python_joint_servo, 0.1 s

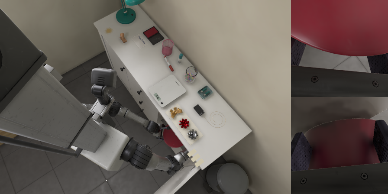R joints 5 26 16 71 48 -103 53, 370 -458 493, -13 49 -86, -96 -29 -1, 94. L joints 35 -10 -94 69 -153 50 19, 307 -256 491, 15 -48 -87, -95 -31 1, 94. Torso joints 171. Base. Camera 3 -313 2028, 31 20 -93, 49 -87 -3
right.servo_j([0.092, 0.459, 0.280, 1.239, 0.836, -1.799, 0.916])
right.gripper.move(0.094)
left.servo_j([0.603, -0.172, -1.636, 1.206, -2.671, 0.871, 0.325])
left.gripper.move(0.094)
torso.move(0.171)
base.move(0.000, 0.000, 0.000)

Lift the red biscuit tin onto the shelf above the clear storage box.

right.servo_j([0.168, 0.470, 0.233, 1.122, 0.834, -1.791, 0.848])
left.servo_j([0.609, -0.249, -1.614, 1.079, -2.660, 0.807, 0.309])
